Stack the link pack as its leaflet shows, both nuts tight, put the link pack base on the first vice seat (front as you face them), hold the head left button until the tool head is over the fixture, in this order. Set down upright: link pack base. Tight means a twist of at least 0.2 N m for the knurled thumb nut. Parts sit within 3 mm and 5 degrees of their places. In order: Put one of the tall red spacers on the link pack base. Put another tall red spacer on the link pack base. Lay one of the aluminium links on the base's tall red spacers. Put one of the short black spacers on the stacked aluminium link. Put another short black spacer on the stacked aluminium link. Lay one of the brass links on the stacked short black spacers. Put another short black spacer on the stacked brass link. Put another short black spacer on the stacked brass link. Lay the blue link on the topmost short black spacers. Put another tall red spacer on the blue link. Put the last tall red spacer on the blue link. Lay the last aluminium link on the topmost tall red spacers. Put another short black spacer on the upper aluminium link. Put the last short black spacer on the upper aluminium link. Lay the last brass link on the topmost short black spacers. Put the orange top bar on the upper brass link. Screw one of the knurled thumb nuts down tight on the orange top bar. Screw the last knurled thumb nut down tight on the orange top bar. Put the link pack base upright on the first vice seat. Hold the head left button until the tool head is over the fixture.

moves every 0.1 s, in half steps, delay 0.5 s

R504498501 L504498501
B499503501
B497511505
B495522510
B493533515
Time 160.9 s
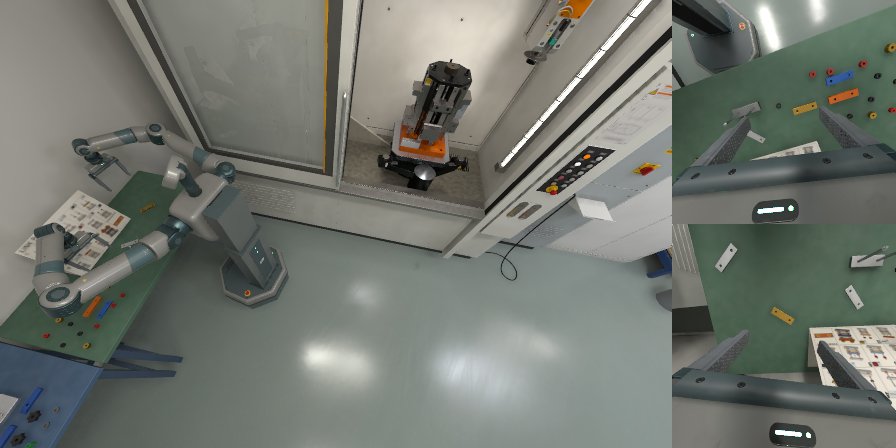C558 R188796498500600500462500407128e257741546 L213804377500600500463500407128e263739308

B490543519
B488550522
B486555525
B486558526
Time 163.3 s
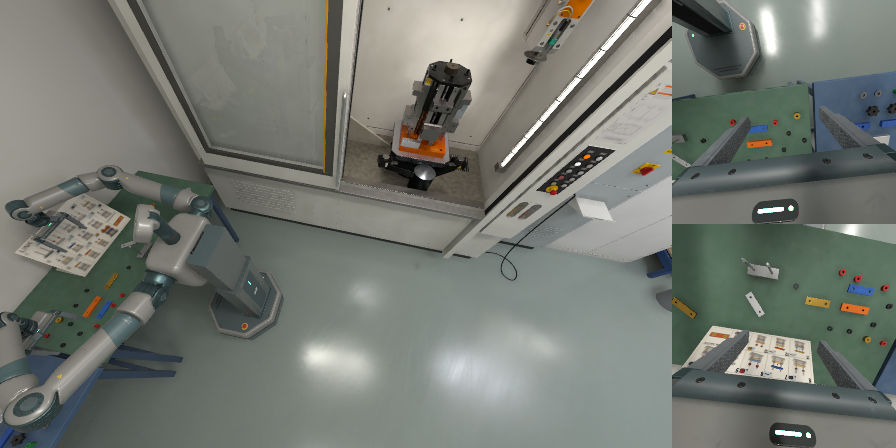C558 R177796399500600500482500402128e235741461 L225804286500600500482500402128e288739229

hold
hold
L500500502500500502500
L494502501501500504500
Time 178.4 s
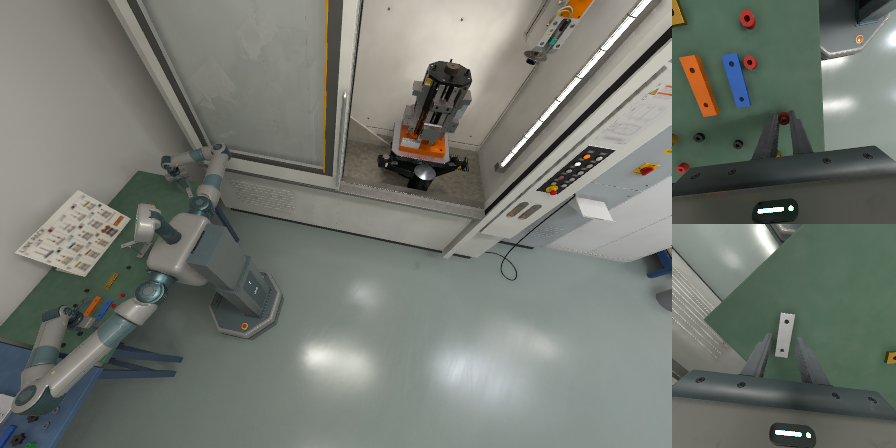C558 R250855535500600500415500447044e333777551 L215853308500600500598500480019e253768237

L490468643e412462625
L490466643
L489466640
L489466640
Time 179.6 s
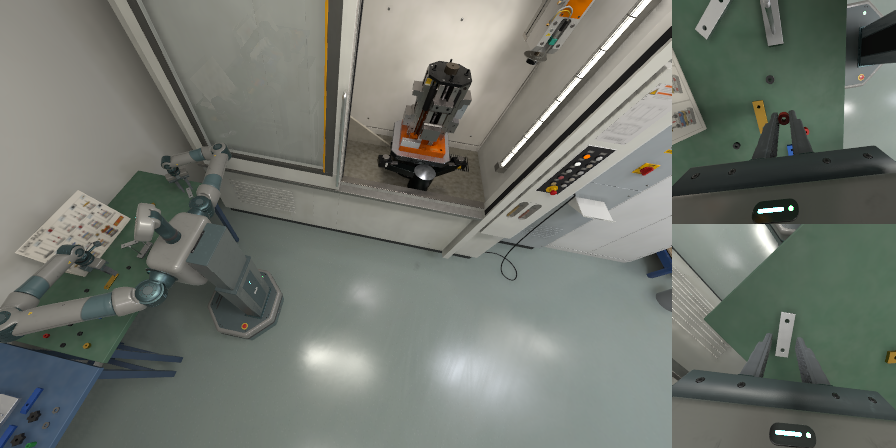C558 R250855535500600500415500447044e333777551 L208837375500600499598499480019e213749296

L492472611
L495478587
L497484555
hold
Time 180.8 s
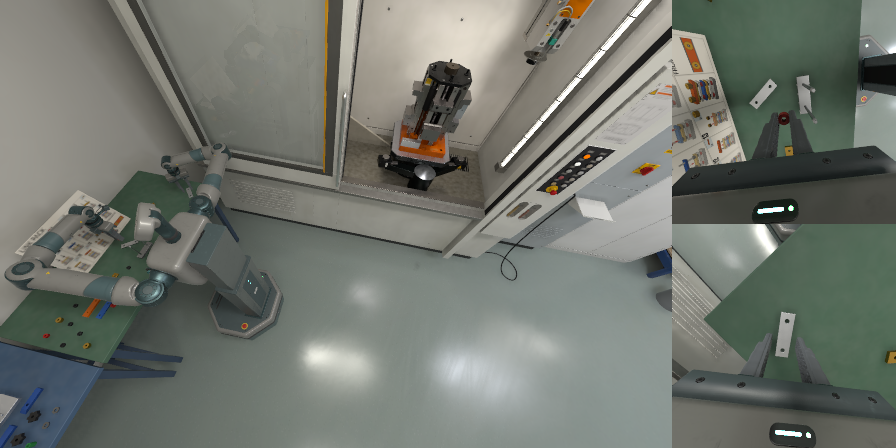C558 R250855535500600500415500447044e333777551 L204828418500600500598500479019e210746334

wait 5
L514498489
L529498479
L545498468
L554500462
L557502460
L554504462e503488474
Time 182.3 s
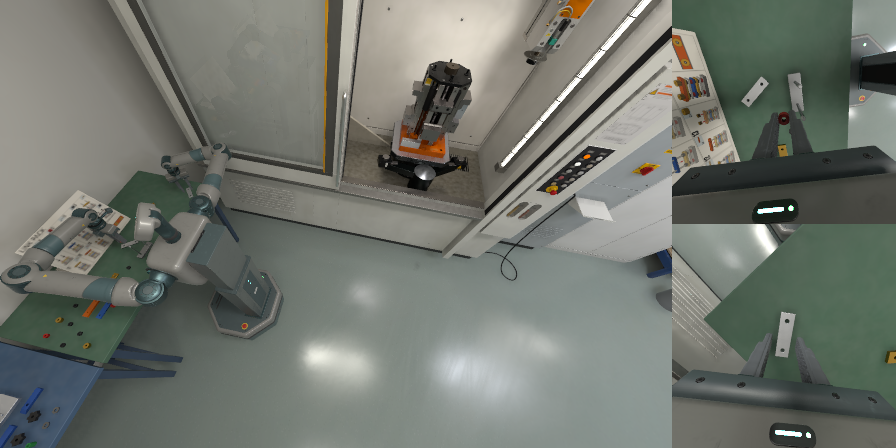C558 R250855535500600500415500447044e333777551 L211828412499600500598501480019e210745328

L505514495
L503508496
hold
hold
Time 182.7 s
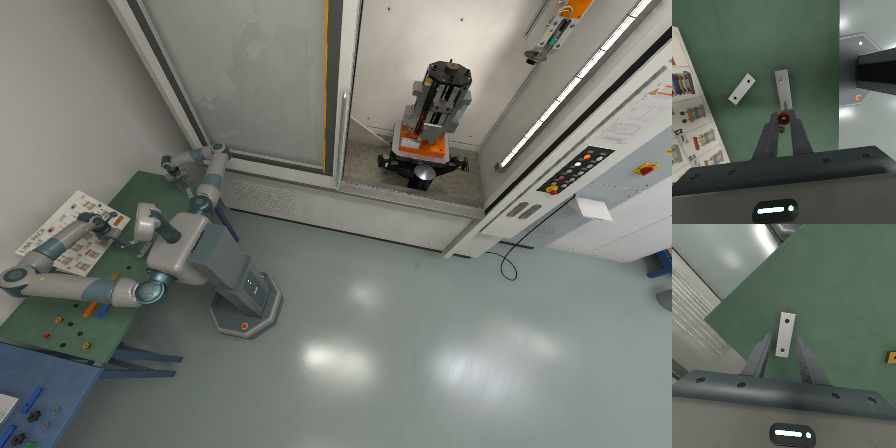C558 R250855535500600500415500447044e333777551 L217830408500600500598500480019e210744326

hold
L502522498
L502546498
L503578496
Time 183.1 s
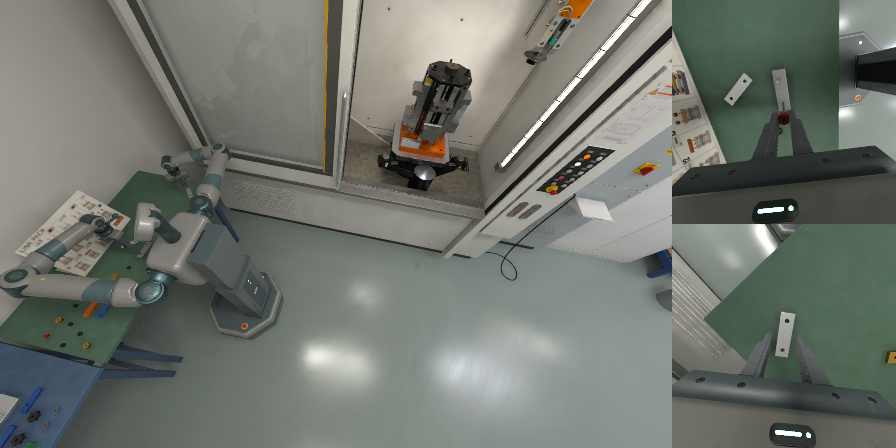C558 R250855535500600500415500447044e333777551 L217832408500600500598500479019e210745326

L503606496
L503626496
L500604498e487562516
L505582497
L505562497502500500521
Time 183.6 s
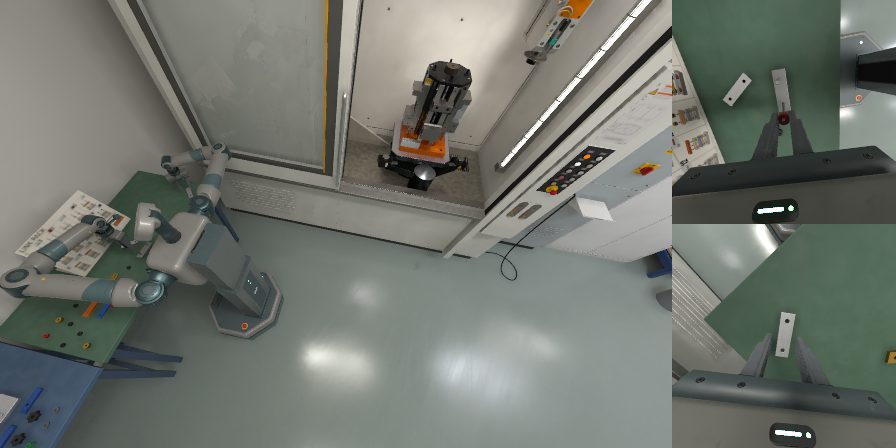C558 R250855535500600500415500447044e333777551 L217834408499600500598501480019e209747326

L503538496
hold
hold
hold
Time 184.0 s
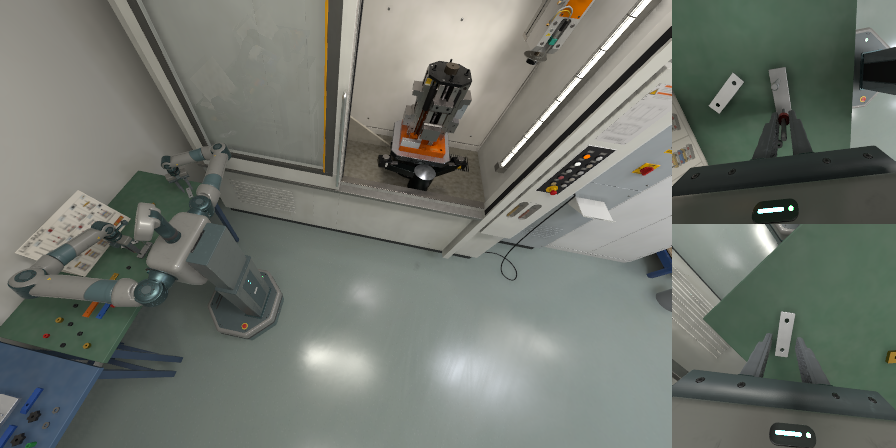C558 R250855535500600500415500447044e333777551 L217853408500600499598500480018e207758329

hold
L499476485
L496456471
L491454443500502500500
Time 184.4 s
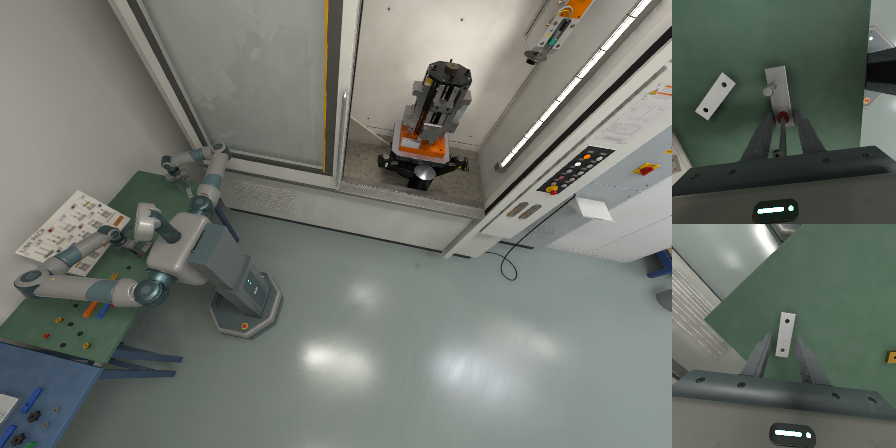C558 R250855535500600500415500447044e333777551 L218859408500600500598500479039e206761329

L488468418500506500500
L488484408500520500500
L488494406500532500500e509494412
L491498411500544500500
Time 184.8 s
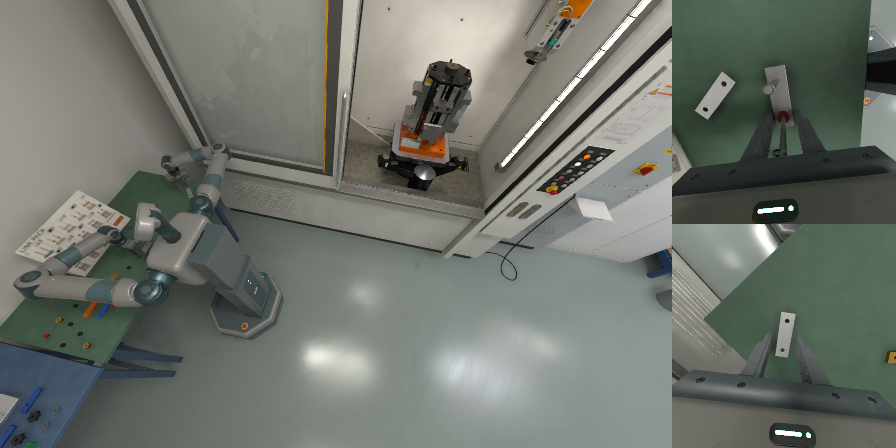C558 R250855535500600500415500447044e333777551 L217857406500600500598500480039e206760327

L493498413498548500500
L495500413498550500500
L495500413498550500497
L495500413500550500500
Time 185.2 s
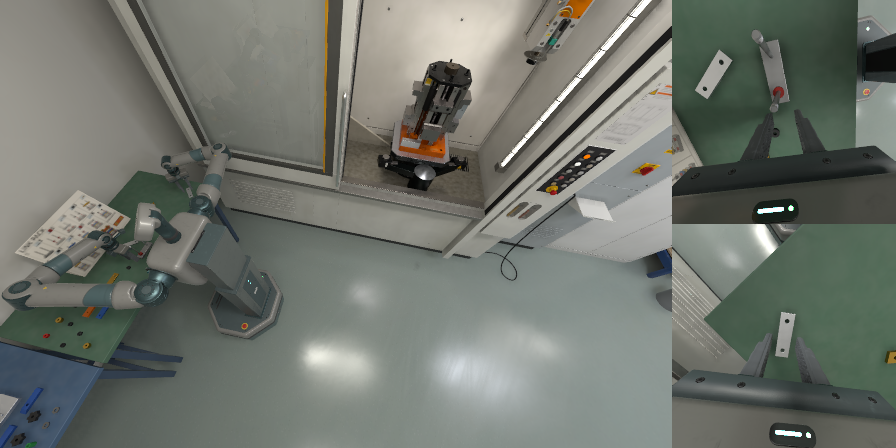C558 R250855535500600500415500447044e333777551 L215853394500600500596500471039e208757313

L495500413500550500500
L495502413500550500500e528500422
L495502413500550500500e530502418
L497502414500550500500e534500421
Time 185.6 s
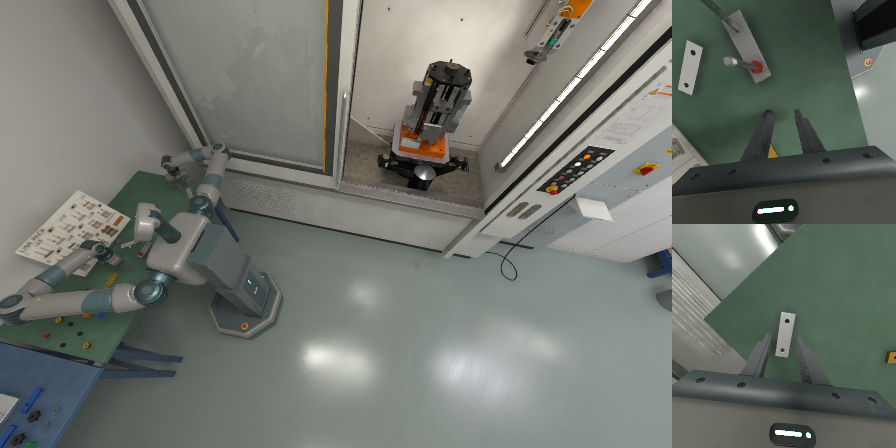C558 R250855535500600500415500447044e333777551 L214853380500600500585500447037e210757300

L497502414500550500500e536504421
L497502414498550500500e536510423
L495500413498550500500e539510424
L495500413498550500500e541510427
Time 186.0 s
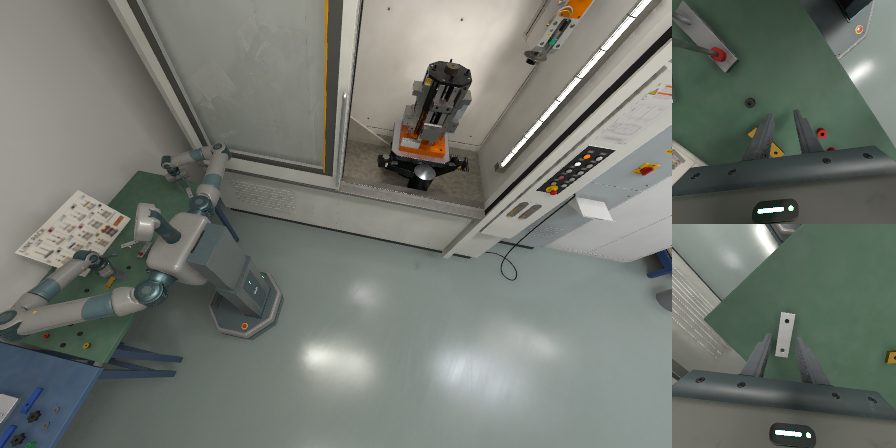C558 R250855535500600500415500447044e333777551 L213853367500600500567500426036e215758286

L495502413500550500500e548510424
L495502413500552500500
L497502414500550500500
L496502418500548502500
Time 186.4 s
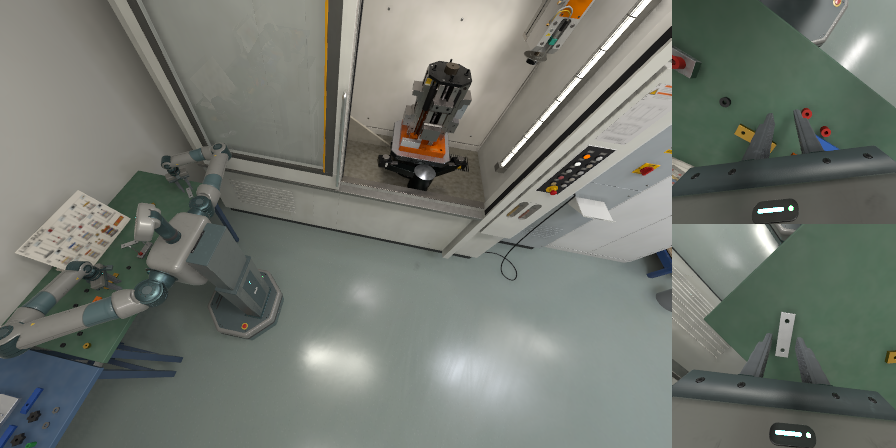C558 R250855535500600500415500447044e333777551 L212854353500600500544500410036e221759273

L496502426500544502500
L498500449498530500500
L500500471498518500500
hold
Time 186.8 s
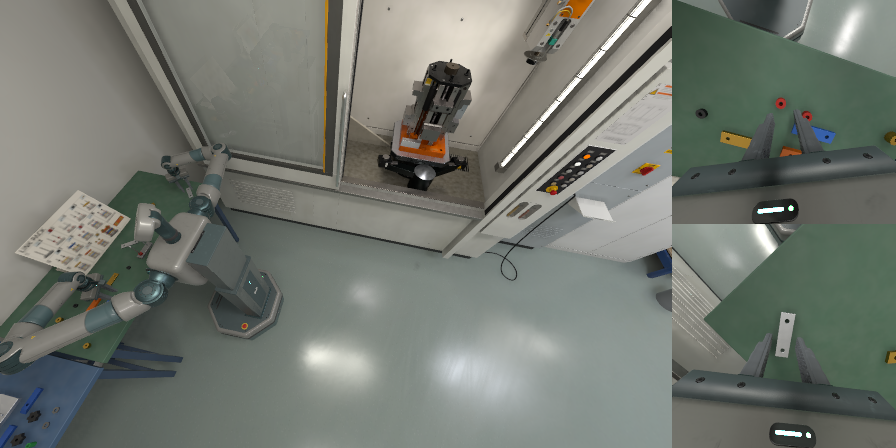C558 R250855535500600500415500447044e333777551 L211854340500600500517500401036e229761260

hold
hold
hold
hold
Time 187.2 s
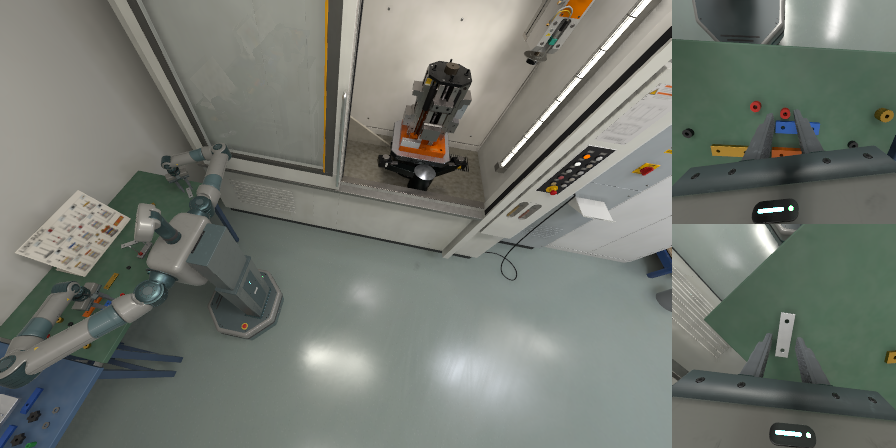C558 R250855535500600500415500447044e333777551 L211854331500600500498500400036e235763253

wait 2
L500508500500512500500
L500516502500526500500
L500526502500530500500e491506506
L500532502502526500500
L502536500
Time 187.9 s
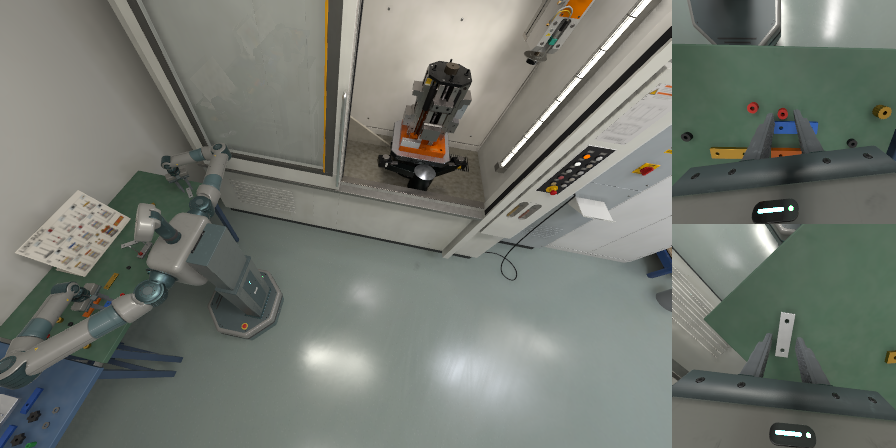C558 R250855535500600500415500447044e333777551 L210855330500600500497500400036e235763253

L502534498500508500500
L502524498
hold
hold
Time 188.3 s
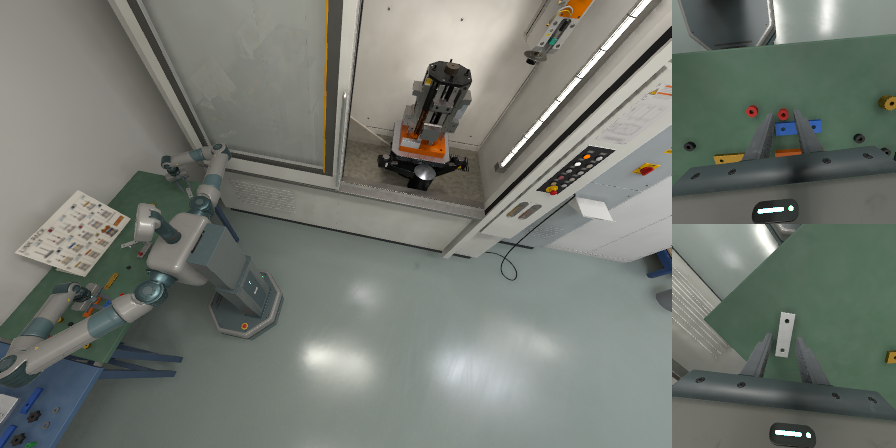C558 R250855535500600500415500447044e333777551 L210858331500600500483500401036e234764254

L502500498500500500476
hold
hold
hold
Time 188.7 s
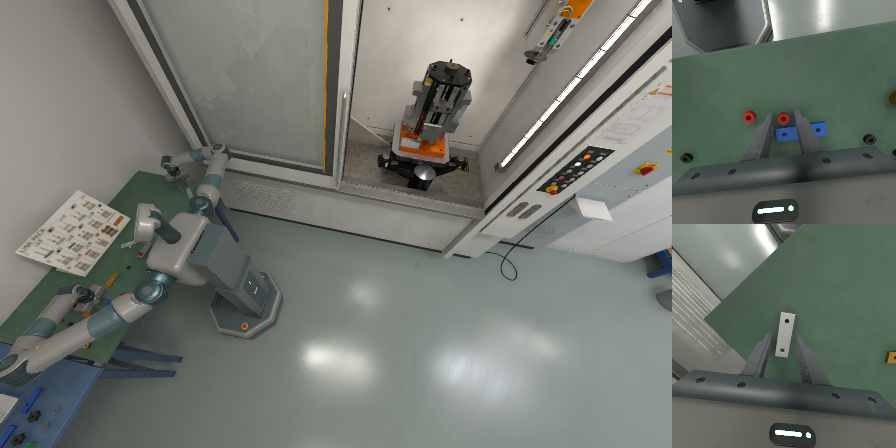C558 R250855535500600500415500447044e333777551 L210863331500600500480500402036e233766254

hold
L500498498502500502492
hold
hold
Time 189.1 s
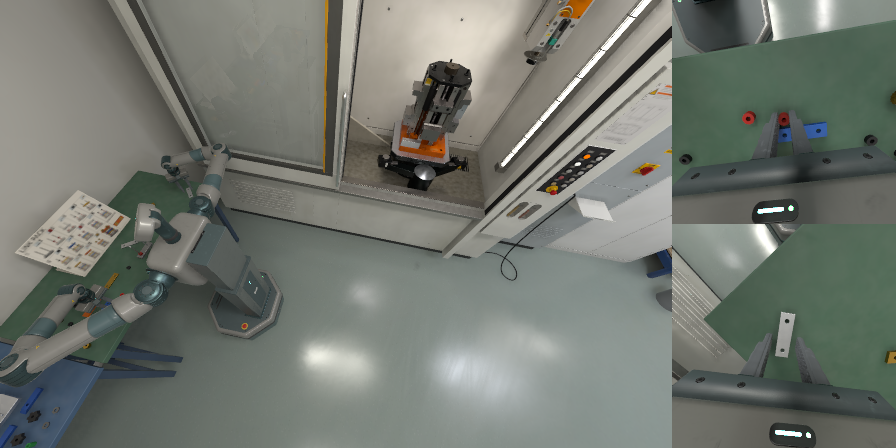C558 R250855535500600500415500447044e333777551 L210863331500600500480500402019e233766254

L502500498500500500500
hold
hold
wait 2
L500472508500498500500
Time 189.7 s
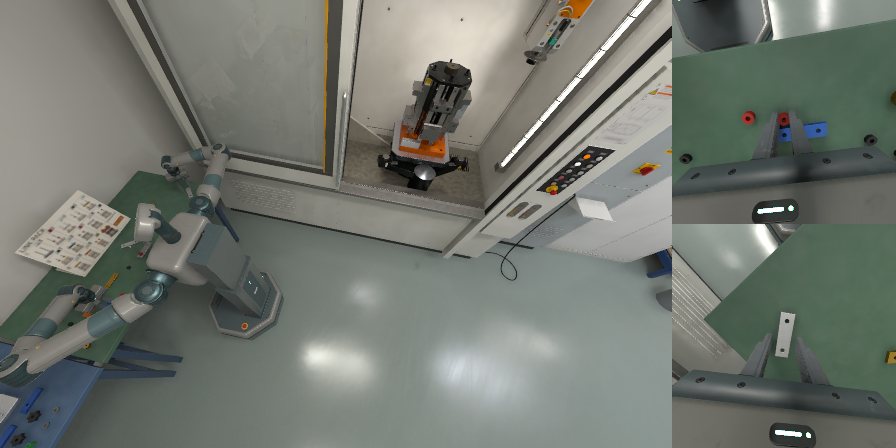C558 R250855535500600500415500447044e333777551 L210863331499600500480500402019e234766254

L500446520500492500500
L498432542500480500500
L497436565500466500500e462458556
L494446580500456500500e453456570
L494452593500450500500
